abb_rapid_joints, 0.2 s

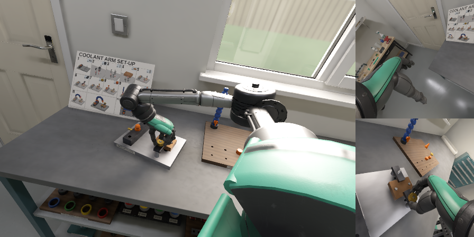R joints 101 71 -100 101 75 -115 158, 421 -443 80, 0 0 -100, -65 -76 1, 19, tips 13 27 124, 24 61 125, 6 61 125, -10 43 56, -22 42 51. L joints 121 -4 -49 55 50 -112 45, 556 -38 488, 0 0 -100, -100 0 0, 96, tips 15 12 123, 21 -106 124, 4 -106 125, -13 -107 122, -28 -104 102. Torso joints 200. Base. Head -53 26. Camera 135 -74 489, 45 -72 -53, -79 -60 14
T_ROB_R: MoveAbsJ [100.8,71.3,-100.3,101.0,75.1,-115.4,158.2], vmax, fine, tool0;
T_ROB_R: g_MoveTo 19.5;
T_ROB_R: Set_thumb [12.8,26.7,124.1];
T_ROB_R: Set_index [23.6,61.0,125.3];
T_ROB_R: Set_middle [6.4,61.2,124.8];
T_ROB_R: Set_ring [-9.8,42.8,55.6];
T_ROB_R: Set_little [-21.8,41.6,50.8];
T_ROB_L: MoveAbsJ [121.3,-3.7,-48.9,55.1,50.3,-111.9,44.8], vmax, fine, tool0;
T_ROB_L: g_MoveTo 96.0;
T_ROB_L: Set_thumb [15.1,12.0,123.1];
T_ROB_L: Set_index [21.1,-105.7,124.2];
T_ROB_L: Set_middle [4.0,-106.2,125.3];
T_ROB_L: Set_ring [-12.5,-106.9,121.5];
T_ROB_L: Set_little [-28.1,-104.4,102.2];
Set_torso [200.4];
Set_base [0.0,0.0,0.0];
Set_head [-53.4,26.3];

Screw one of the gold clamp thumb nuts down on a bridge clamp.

T_ROB_R: MoveAbsJ [100.8,71.4,-100.3,101.3,74.7,-115.3,157.6], vmax, fine, tool0;
T_ROB_R: g_MoveTo 6.0;
T_ROB_R: Set_thumb [13.4,28.1,124.1];
T_ROB_R: Set_index [23.7,60.6,125.3];
T_ROB_R: Set_ring [-10.0,42.6,55.7];
T_ROB_R: Set_little [-21.4,41.6,50.9];
T_ROB_L: MoveAbsJ [121.4,-3.7,-48.9,55.0,50.3,-111.9,44.8], vmax, fine, tool0;
Set_base [0.0,-0.1,0.0];
